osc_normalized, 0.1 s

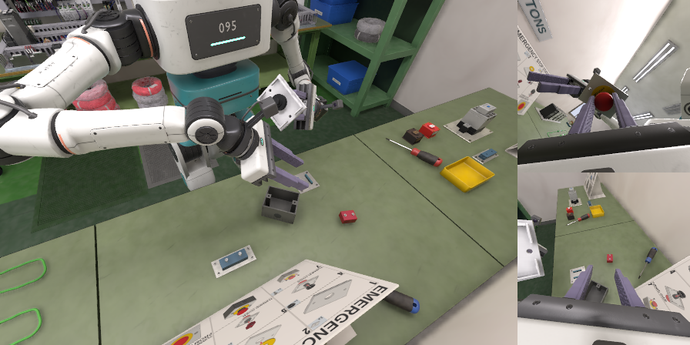R 485 -20 231, 28 68 -67, 85 -50 -15, 52. L 347 38 322, 26 -81 52, -48 35 80, 41. Base. Camera 709 -307 638, -52 39 -76, 57 82 3

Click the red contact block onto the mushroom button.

[0.053, 0.084, -0.105, -0.006, -0.027, 0.028, 0.18, 0.000, 0.000, 0.000, 0.000, 0.000, 0.000, 0.53, 0.000, 0.000, 0.000]
